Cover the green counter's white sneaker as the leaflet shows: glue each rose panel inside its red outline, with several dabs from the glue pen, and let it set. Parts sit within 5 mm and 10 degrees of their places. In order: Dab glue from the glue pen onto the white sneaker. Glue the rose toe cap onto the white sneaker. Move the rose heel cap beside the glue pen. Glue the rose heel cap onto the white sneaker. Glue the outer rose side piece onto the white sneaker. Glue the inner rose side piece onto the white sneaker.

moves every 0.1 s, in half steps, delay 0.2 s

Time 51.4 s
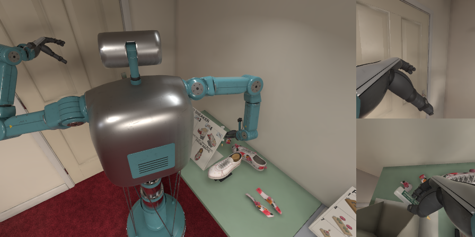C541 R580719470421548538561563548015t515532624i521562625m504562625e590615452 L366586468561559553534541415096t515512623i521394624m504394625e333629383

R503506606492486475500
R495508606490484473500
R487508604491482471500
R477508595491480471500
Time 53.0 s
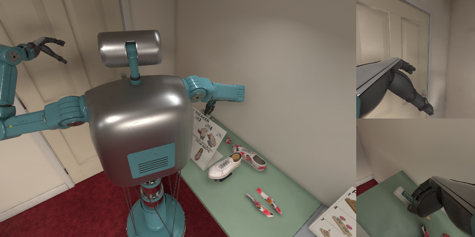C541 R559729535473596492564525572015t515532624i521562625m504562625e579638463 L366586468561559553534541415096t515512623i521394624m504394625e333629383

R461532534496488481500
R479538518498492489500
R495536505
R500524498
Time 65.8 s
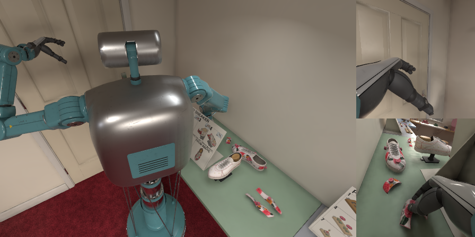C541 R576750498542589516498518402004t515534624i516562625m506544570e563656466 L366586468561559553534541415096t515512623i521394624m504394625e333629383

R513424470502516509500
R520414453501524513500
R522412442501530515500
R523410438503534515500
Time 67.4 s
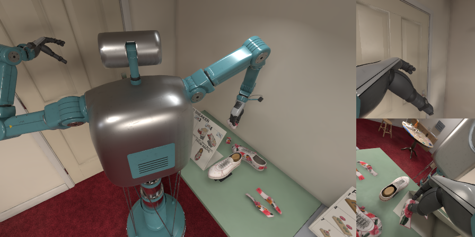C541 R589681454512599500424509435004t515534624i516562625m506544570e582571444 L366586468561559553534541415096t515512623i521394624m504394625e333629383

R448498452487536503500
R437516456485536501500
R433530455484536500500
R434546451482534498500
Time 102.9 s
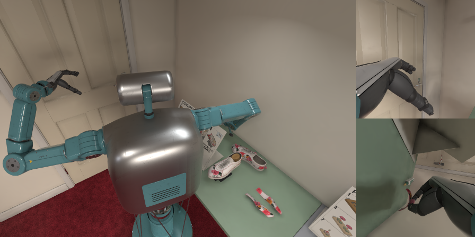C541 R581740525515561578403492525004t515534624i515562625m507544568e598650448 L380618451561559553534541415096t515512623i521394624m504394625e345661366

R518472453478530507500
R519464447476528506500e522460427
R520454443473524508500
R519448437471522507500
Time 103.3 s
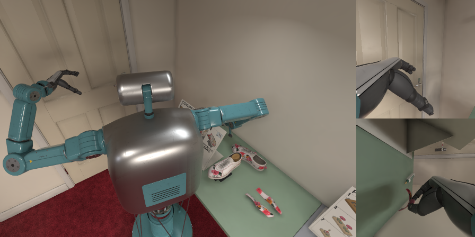C541 R585735515528573563412493547004t515534624i515562625m507544568e603642437 L380618451561559553534541415096t515512623i521394624m504394625e345661366

R520442433468518505500
R518438432468516507500e491430442
R518434432468516507500e487426452
R518434432466516506500e483436444
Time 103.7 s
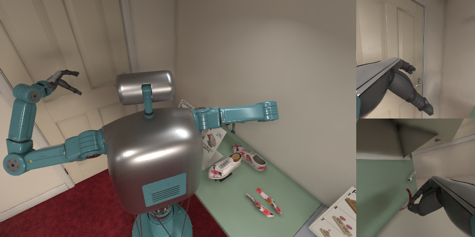C541 R590724500532586540421501561004t515534624i515562625m507544568e605632420 L380618451561559553534541415096t515512623i521394624m504394625e345661366

R520436433466516506500e482450440
R522440433468516507500e480458448 L500498500
R524446436468516507500e481462458
R523456440466518506500e482466473
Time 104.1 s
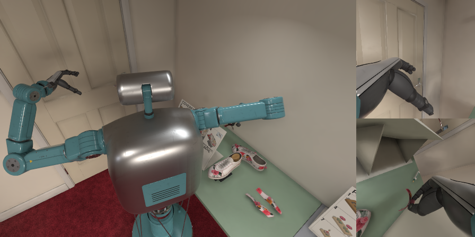C541 R594710484532594514428514568004t515534624i515562625m507544568e602618408 L380618451561559553534541415096t515512623i521394624m504394625e345661366

R522466444466518506500e485470486
R521480447468518507500e488476497
R520490449468518507500e492482506
R520502453468518507500e498488516
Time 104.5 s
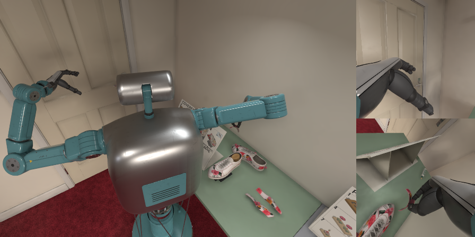C541 R598701470527595487436528572004t515534624i515562625m507544568e598610401 L380618451561559553534541415096t515512623i521394624m504394625e345661366

R519514457468518507500e502494525
R516526461468520507500e506502534
R515536464468520507500
R514544466469520507500
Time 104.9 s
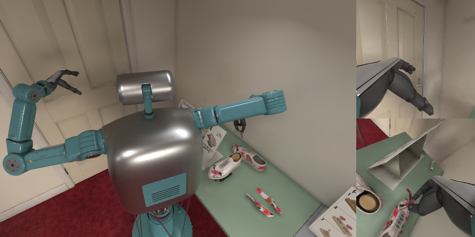C541 R602702459519591462444542572004t515534624i515562625m507544568e597608404 L380618451561559553534541415096t515512623i521394624m504394625e345661366

R514552468469520509500
R513554470469520509500
R514554468469518507500
R514554468469518507500
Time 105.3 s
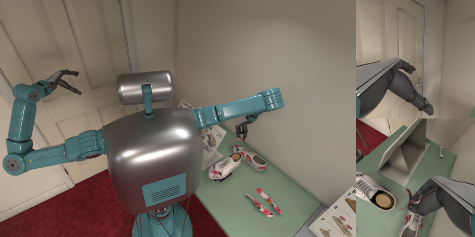C541 R604712450505580440451555568004t515534624i515562625m507544568e600612413 L380618451561559553534541415096t515512623i521394624m504394625e345661366

R514554468469520507500
R511552472474518506500
R510548478481514504500
R506544485487508501500
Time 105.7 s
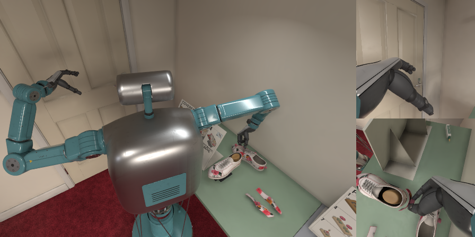C541 R606723443491564424457567561004t515534624i515562625m507544568e603621424 L380618451561559553534541415096t515512623i521394624m504394625e345661366

R500538492
R497528497
R498514500500500500500
hold
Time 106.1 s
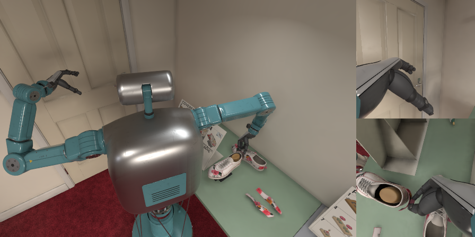C541 R607731440486558419459571558004t515534624i515562625m507544568e603629431 L380618451561559553534541415096t515512623i521394624m504394625e345661366

hold
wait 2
R499498498506500501500e503498486
R497496495510500502500
R494496492510500502500
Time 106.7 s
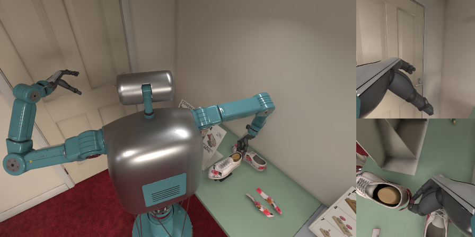C541 R607733440486558419460571558004t515534624i515562625m507544568e604631432 L380618451561559553534541415096t515512623i521394624m504394625e345661366

R491498494507502504500
R491498496
R493500494502500500500
R493502494
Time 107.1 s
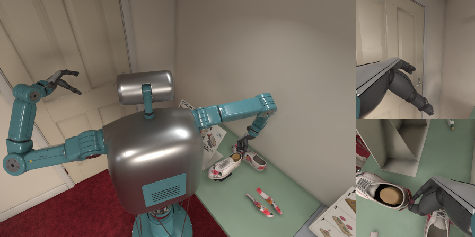C541 R605732439485562423458566562004t515534624i515562625m507544568e604629428 L380618451561559553534541415096t515512623i521394624m504394625e345661366

R493502494
R495502497
hold
R498500500
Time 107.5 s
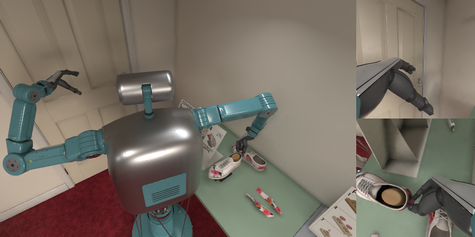C541 R604732438484563424458565563004t515534624i515562625m507544568e604628427 L380618451561559553534541415096t515512623i521394624m504394625e345661366

hold
hold
hold
hold
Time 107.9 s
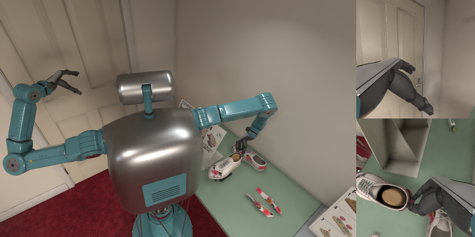C541 R604732438484563424458566563004t514534624i515562625m507544568e604628427 L380618451561559553534541415096t515512623i521394624m504394625e345661366

hold
hold
hold
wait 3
Rt500502500i500498500
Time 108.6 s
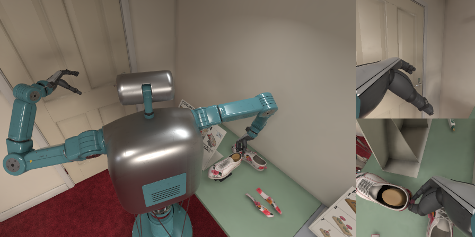C541 R604732438484563424458566563004t514534624i515562625m507544568e604628427 L380618451561559553534541415096t515512623i521394624m504394625e345661366

Rt499500500i500499500
Rt500499500i500501500
Rt500498500i500502500
Rt501498500i500503500
Rt501497500i500503500
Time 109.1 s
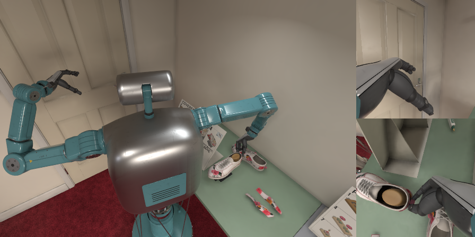C541 R603732438484563424458565563006t514533624i515563626m507544568e604628427 L380618451561559553534541415096t515512623i521394624m504394625e345661366

Ri500501500
Rt500498500
hold
hold
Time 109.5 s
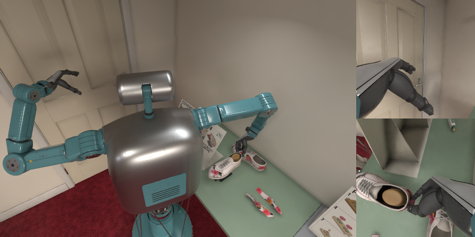C541 R603732438484563424458565563009t514530624i515566626m507544568e604628427 L380618451561559553534541415096t515512623i521394624m504394625e345661366

R502500500t500498500m500500502
R503500503
R505500503t501498500m500500502
R509500506m500500502
R514500510m500500502
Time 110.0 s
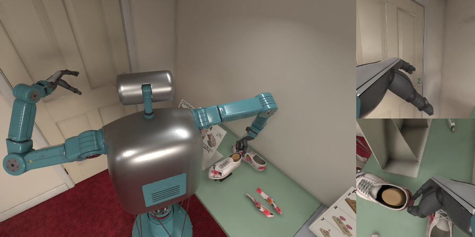C541 R604732438484563424458565563011t514528624i515565626m507544570e604628427 L380618451561559553534541415096t515512623i521394624m504394625e345661366

R519498517m500500502
R517496516m499500502
Rm499500502
R501500502m500500502
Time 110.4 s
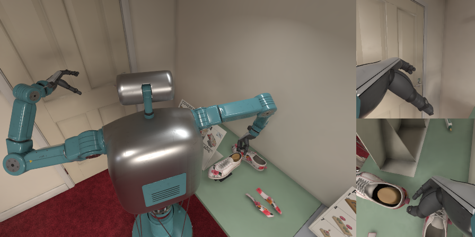C541 R607732441484563424458565563012t515528624i515565626m507543572e604629428 L380618451561559553534541415096t515512623i521394624m504394625e345661366

hold
hold
R489488512506502499500
R475472527513502499500
R457456541519504496500
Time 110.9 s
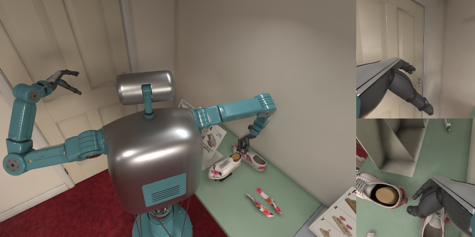C541 R608732441484563424458565563012t515528624i515565626m507543574e604630429 L380618451561559553534541415096t515512623i521394624m504394625e345661366

R444444552526506496500e493448453
R438438561530508495500e489446452
R435436565532508495500e488452458
R433436564532508495500e486456466
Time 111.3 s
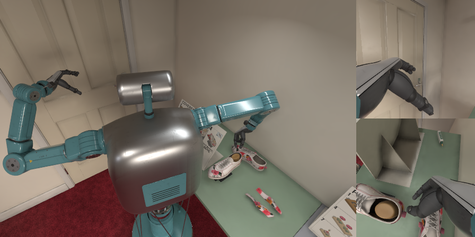C541 R599724450484573434462557573012t515528624i515565626m507543574e603621422 L380618451561559553534541415096t515512623i521394624m504394625e345661366

R433436564532508495500e482456471
R433438564532508495500e482462479
R431440564532508497500e479456495
R431442566532506497500e468440515
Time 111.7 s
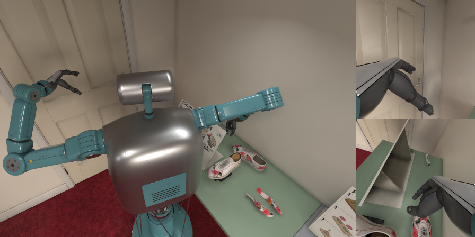C541 R585710465485587454468540586012t515528624i515565626m507543574e600611415 L380618451561559553534541415096t515512623i521394624m504394625e345661366

R431444566532506495500e456432530
R430446567534508496500e449430539
R428448567534508496500e444434544
R430450567534508496500
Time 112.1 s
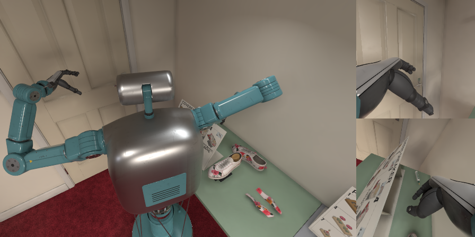C541 R570698480487596476474520594012t515528624i515565626m507543574e592598417 L380618451561559553534541415096t515512623i521394624m504394625e345661366

R430452567534508496500
R430452569536508494500e455468543
R428454569536508494500e465482543
R432456568534508494500e476494541
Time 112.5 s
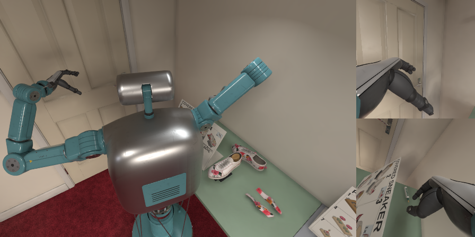C541 R555687495490599501480497598012t515528624i515565626m507543574e580585427 L380618451561559553534541415096t515512623i521394624m504394625e345661366

R437460563532508495500e488504540
R451470550523506497500e498512533
R467478533517504498500e506514524
R484488517
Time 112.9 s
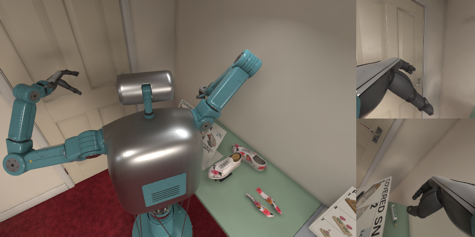C541 R540677511495596526484474595012t515528624i515565626m507543574e573582437 L380618451561559553534541415096t515512623i521394624m504394625e345661366

R495496505
R500500502
hold
hold
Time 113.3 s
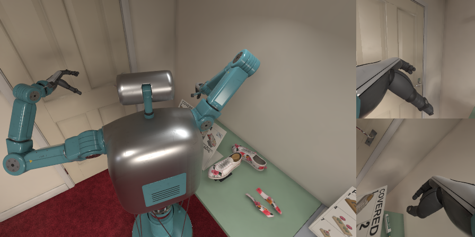C541 R536674515497594533486467593012t515528624i515565626m507543574e573584440 L380618451561559553534541415096t515512623i521394624m504394625e345661366

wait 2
R495500503502498500500
R490500506504496499500e511512507
R483500510504494499500e516518510
R476500515504492499500e521524515
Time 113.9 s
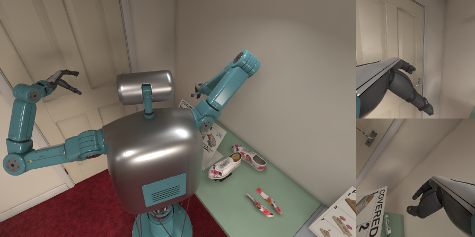C541 R535674516496594534485466593012t515528624i515565626m507543574e574584440 L380618451561559553534541415096t515512623i521394624m504394625e345661366

R471498518506492499500e524532520
R468494521511490498500e530540522
R467490525513490499500e536550523
R467488527513492499500e538558523
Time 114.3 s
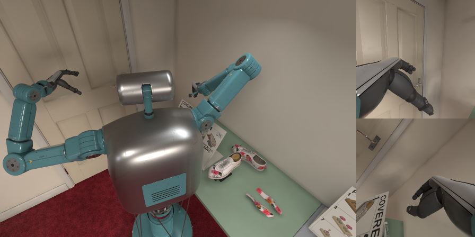C541 R530674519495592538479462590012t515528624i515565626m507543574e578589443 L380618451561559553534541415096t515512623i521394624m504394625e345661366

R471484528513494499500e539568524
R476480529513496499500e540578522
R487476530511500497500e541586518
R501476531511504497500e542596512
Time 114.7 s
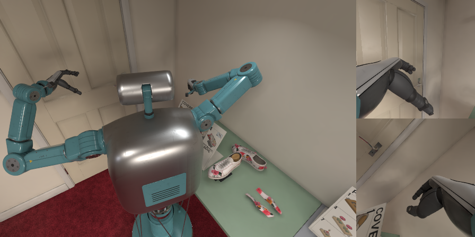C541 R523671526494589546474454585012t515528624i515565626m507543574e585601449 L380618451561559553534541415096t515512623i521394624m504394625e345661366

R517478531509506498500e538600505
R535480527505510497500e533606498
R553486521499514496500e529608491
R572494515495514495500e523612481
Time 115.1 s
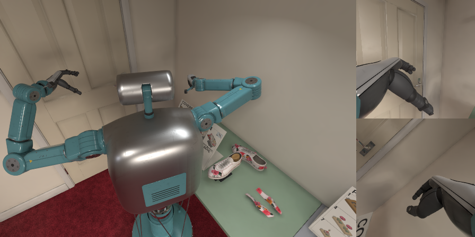C541 R525665532498586552476449583012t515528624i515565626m507543574e594620451 L380618451561559553534541415096t515512623i521394624m504394625e345661366

R589504507491516494500e520608470
R602516496485516494500e511610462
R613530482481514493500e505604452
R619540469479512495500
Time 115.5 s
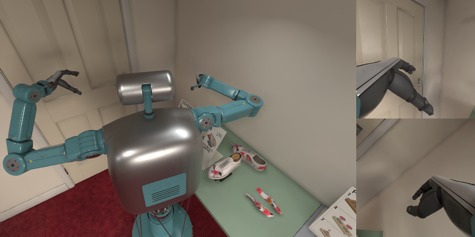C541 R541665534506588547484455588012t515528624i515565626m507543574e599644447 L380618451561559553534541415096t515512623i521394624m504394625e345661366

R624554456474512496500
R621560441474508498500
R614564427473504500500e482578428
R607568415473502502500e476570428
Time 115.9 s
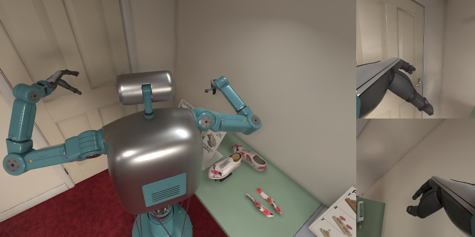C541 R567675526512595530491471595012t515528624i515565626m507543574e599666435 L380618451561559553534541415096t515512623i521394624m504394625e345661366

R596568408475500502500e474558430
R585564403477500503500e472550429
R573560400481498504500e471540433
R561556402483496504500e470534437
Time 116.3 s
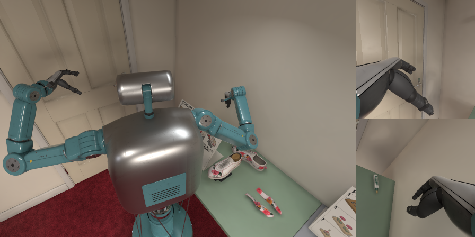C541 R590690506509599512492488599012t515528624i515565626m507543574e594682419 L380618451561559553534541415096t515512623i521394624m504394625e345661366

R549548407485496503500e470526443
R539540417487496503500e474520453
R530532427491496504500e477514459
R523526440493498502500e481510467
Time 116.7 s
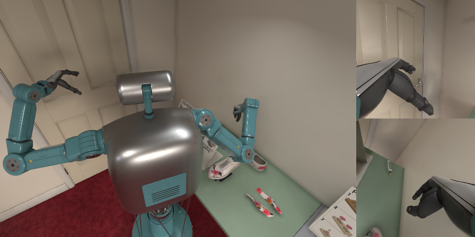C541 R602701485506600501490499600012t515528624i515565626m507543574e587690405 L380618451561559553534541415096t515512623i521394624m504394625e345661366

R515518454493498502500e487506476
R509512471e491504486
R505506487
hold
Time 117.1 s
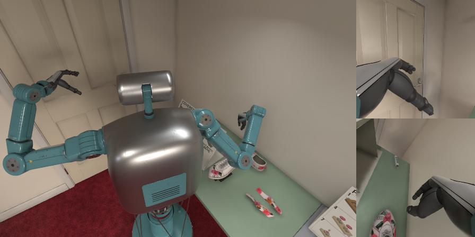C541 R606706473504600497488504599012t515528624i515565626m507543574e583693397 L380618451561559553534541415096t515512623i521394624m504394625e345661366

R500500500
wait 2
R503500480
R505502456498502500500
R509504430495504497500
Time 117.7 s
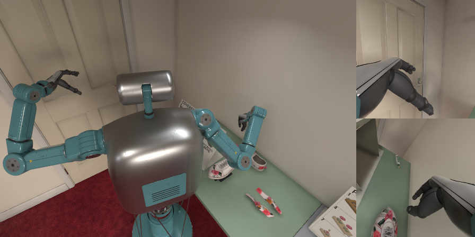C541 R607707472504600496488504599012t515528624i515565626m507543574e582693396 L380618451561559553534541415096t515512623i521394624m504394625e345661366

R509504410493504496500
R511506396493502496500
R514508392495502497500
R514512392492504498500
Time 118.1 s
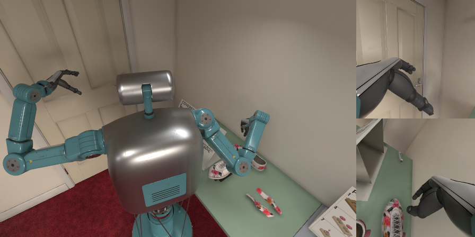C541 R608707458505600493490507599012t515528624i515565626m507543574e577693387 L380618451561559553534541415096t515512623i521394624m504394625e345661366

R513514394492504498500e454494446
R513520394493504496500e450496451
R513526396493504496500e450494453
R513532396493504496500e451490457
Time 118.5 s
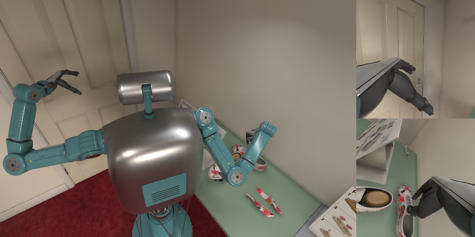C541 R611710434507599489493512599012t515528624i515565626m507543574e568692373 L380618451561559553534541415096t515512623i521394624m504394625e345661366

R512536398493504496500e450496467
R512542400493504496500e455514491
R511548404492504498500e461532515
R510552406492504498500e469538527
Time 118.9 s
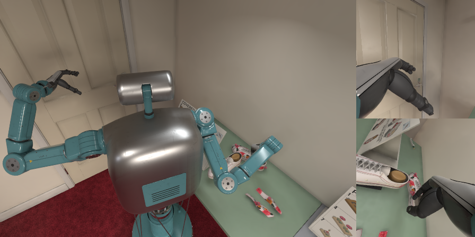C541 R614716412510598484496516599012t515528624i515565626m507543574e556690364 L380618451561559553534541415096t515512623i521394624m504394625e345661366

R512554406493502496500e478536532
R511556404493502496500e486532532
R510556408493504496500e495526530
R508556424492504498500e501522529
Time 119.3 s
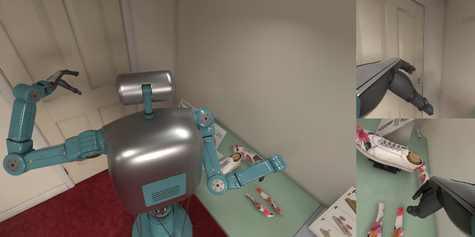C541 R616727390512597480499521598012t515528624i515565626m507543574e549698368 L380618451561559553534541415096t515512623i521394624m504394625e345661366

R506554442494502499500e503518530
R502550467e501518529
R499542487e497514520
R499526498e496508509
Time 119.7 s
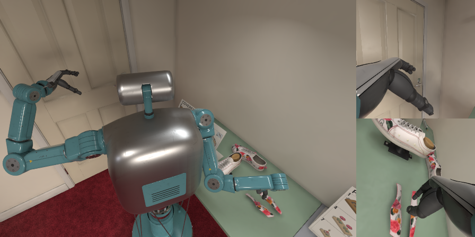C541 R618739373513596476501524597012t515528624i515565626m507543574e549702374 L380618451561559553534541415096t515512623i521394624m504394625e345661366

hold
hold
hold
hold
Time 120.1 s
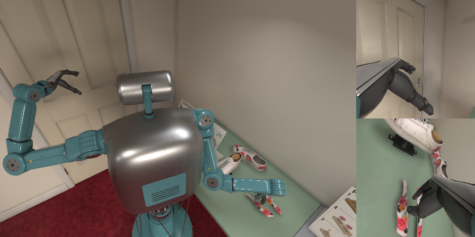C541 R617745371513596475501525597012t515528624i515565626m507543574e548704377 L380618451561559553534541415096t515512623i521394624m504394625e345661366

R498512500
R499522498
R499524498e500506510
R499520498e501508515
R498518500
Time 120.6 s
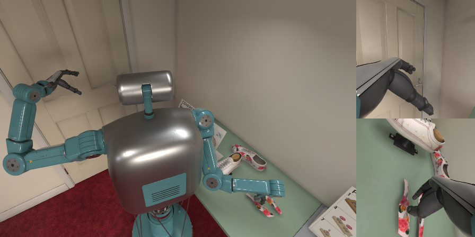C541 R617747371513596475501525597012t515528624i515565626m507543574e548704377 L380618451561559553534541415096t515512623i521394624m504394625e345661366

R498516500
hold
hold
R500500500
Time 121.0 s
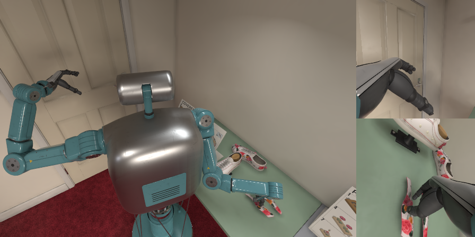C541 R617751371513596475501525597012t515528624i515565626m507543574e548706379 L380618451561559553534541415096t515512623i521394624m504394625e345661366

Rt500505500i500494500
hold
Rt500505500i500494500
Rt500505500i501493500
Rt500503499i501495499m500500499
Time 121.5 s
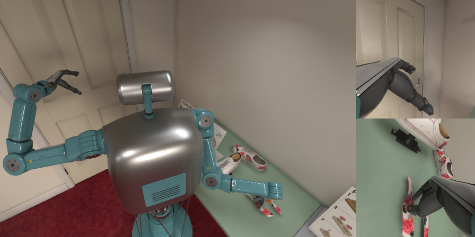C541 R617751371513596475501525597007t515531624i515561626m507543574e548706379 L380618451561559553534541415096t515512623i521394624m504394625e345661366

Rt500504499i501495498m500500497
hold
Ri500497498m500500497
Rm500500497
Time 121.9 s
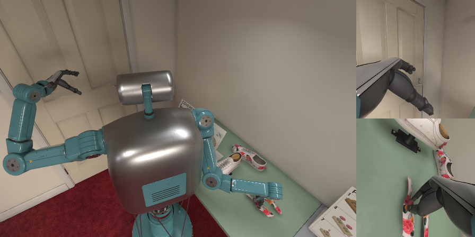C541 R617751371513596475501525597005t515531625i516559626m507544573e548706379 L380618451561559553534541415096t515512623i521394624m504394625e345661366

hold
hold
Re497492487
Re489480462
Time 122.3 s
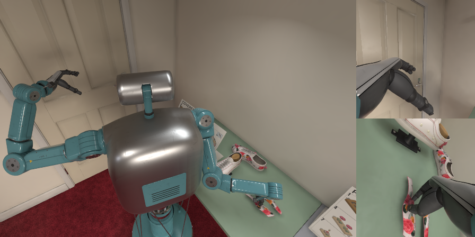C541 R617751371513596475501525597005t515531625i516560625m507544569e548706379 L380618451561559553534541415096t515512623i521394624m504394625e345661366

Re485468445
Re487462441
Re491458444
Re495454445
